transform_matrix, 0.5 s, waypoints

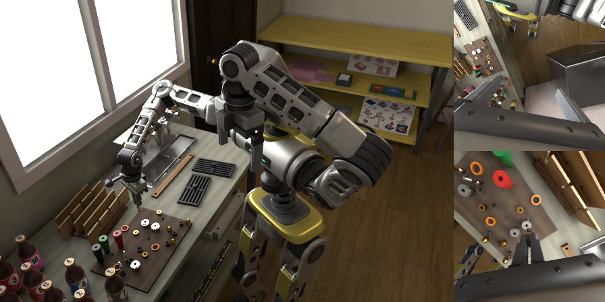R 385 -371 146, 1 0 -100, 17 -99 0, 7. L 280 136 643, 0 0 -100, 0 100 0, 110. Base. Camera 665 661 1124, -45 -67 -59, -82 57 -1
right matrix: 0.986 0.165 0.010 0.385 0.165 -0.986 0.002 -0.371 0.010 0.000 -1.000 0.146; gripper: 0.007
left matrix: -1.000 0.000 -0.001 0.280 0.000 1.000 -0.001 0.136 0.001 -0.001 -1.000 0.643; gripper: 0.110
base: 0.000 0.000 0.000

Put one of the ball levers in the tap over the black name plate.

right matrix: 1.000 0.031 0.002 0.269 0.031 -1.000 -0.004 -0.517 0.002 0.005 -1.000 0.207; gripper: 0.000
left matrix: -1.000 0.000 0.000 0.280 0.000 1.000 0.000 0.136 0.000 0.000 -1.000 0.643
